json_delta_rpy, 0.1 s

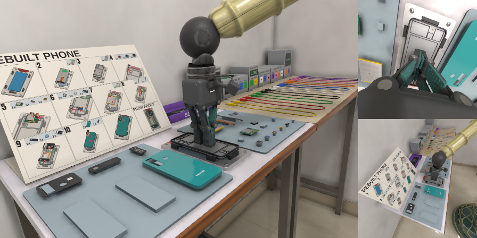R 720 -124 915, 0 0 -100, 3 100 0, 0. Camera 370 319 1140, 67 -69 -29, -73 -68 -7

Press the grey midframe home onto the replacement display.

{"arm": {"position": {"x": -0.3, "y": -0.1, "z": -3.4}}}
